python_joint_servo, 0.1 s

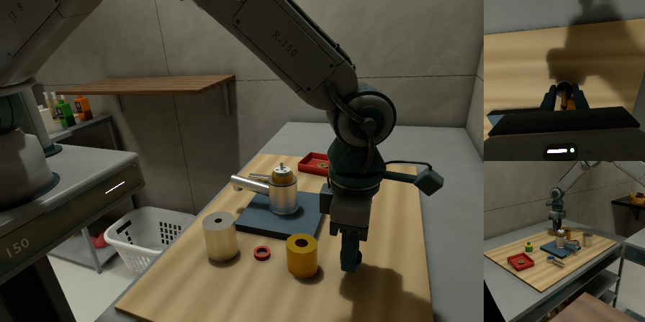R joints -9 55 9 83 -10 43 19, 638 149 53, 0 1 -100, 2 -100 -1, 31. Torso joints 585. Base. Camera 681 -249 392, -43 81 -40, 90 43 -10
arm.servo_j([-0.155, 0.952, 0.148, 1.444, -0.167, 0.759, 0.338])
arm.gripper.move(0.031)
torso.move(0.585)
base.move(0.000, 0.000, 0.000)

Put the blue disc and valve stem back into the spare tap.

arm.servo_j([-0.159, 0.878, 0.155, 1.463, -0.156, 0.815, 0.342])
arm.gripper.move(0.021)
